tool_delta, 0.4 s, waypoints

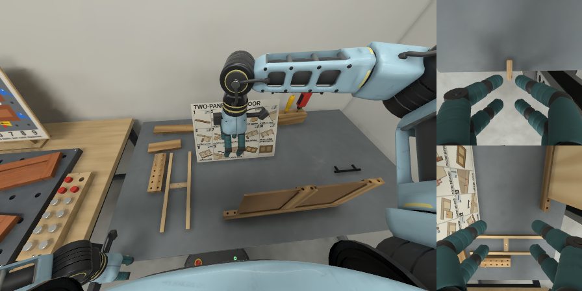R 40 358 295, 0 100 0, 12 0 -99, 56, tips 19 -36 131, 19 36 131, -19 36 131, -19 -36 131. L -323 635 -20, 0 100 -8, 100 1 7, 14, tips 18 15 131, 19 -16 131, -19 -16 131, -19 16 131. Base. Camera 663, 0 78 63, 100 0 0

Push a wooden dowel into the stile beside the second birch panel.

R500500500500500500501t500500500i500500500m500500500 L497500501500500499501t500500500i500500500m500500500r500500500 B500500500
